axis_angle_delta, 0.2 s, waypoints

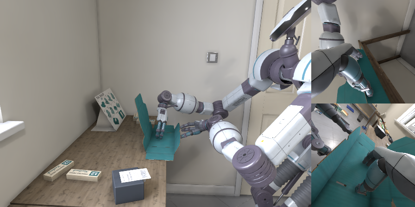R 711 -315 803, 14 -1 -99, 17 99 2, 91, tips 20 2 153, 30 114 154, 6 113 154. L 574 -250 832, 90 -18 -40, 21 98 1, 119, tips 21 14 151, 30 -130 154, 8 -131 154. Base. Camera 794 1027 1333, -3 -97 -24, -100 3 1

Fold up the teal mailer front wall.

right position: 0.1 -0.1 -1.8; rotation: 1.00 0.01 0.09 1.7; gripper: 8.9; thumb: 0.2 0.1 0.1; index: 0.0 -0.1 0.0; middle: 0.0 0.0 0.0
left position: 2.6 -0.4 1.0; rotation: -0.49 0.75 0.45 4.0; thumb: 0.0 -0.1 0.1; index: 0.0 0.0 0.0; middle: -0.4 0.1 0.0
base: 0.0 0.0 0.0
